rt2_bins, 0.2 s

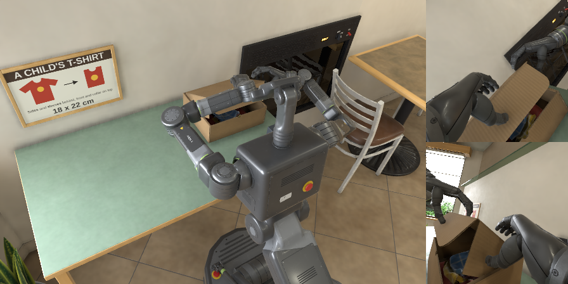R 530 -281 190, 19 84 -51, 57 33 75, 66, tips 15 7 124, 21 87 125, 4 88 125, -13 88 122, -28 89 109. L 470 -136 230, 38 -19 -91, -82 39 -42, 63, tips 15 -8 125, 21 -86 126, 4 -86 125, -13 -87 122, -28 -88 109. Base. Camera -514 648 1157, 59 -39 -71, -51 -86 4

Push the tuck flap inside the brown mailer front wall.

0 129 122 135 128 128 128 96 128 128 128 128 127 128 128 126 128 128 127 128 128 127 128 128 128 128 128 128 128 88 128 128 128 128 128 128 128 128 128 128 128 128 128 128 128 128 128 128
